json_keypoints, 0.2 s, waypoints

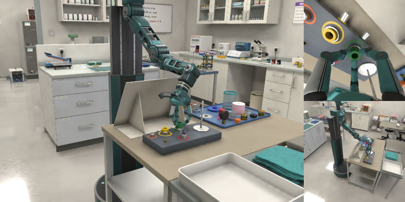R 606 80 82, -1 0 -100, -39 92 1, 26, tips 0 -20 152, 19 11 152, -18 11 152. Base. Camera 1700 -431 508, -91 31 -26, 32 95 1
{"arm": {"points": [607.1, 79.6, 202.0, 615.2, 59.0, 81.9, 597.5, 101.0, 82.1], "thumb": [0.0, -20.2, 151.7], "index": [18.9, 10.9, 151.6], "middle": [-18.4, 10.6, 151.9]}, "base": [0.0, 0.0, 0.000]}

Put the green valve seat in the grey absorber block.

{"arm": {"points": [607.1, 79.5, 200.0, 612.4, 65.8, 79.9, 600.4, 94.2, 80.1], "thumb": [0.0, -12.8, 148.4], "index": [9.5, 5.3, 147.3], "middle": [-7.0, 4.0, 146.7]}}
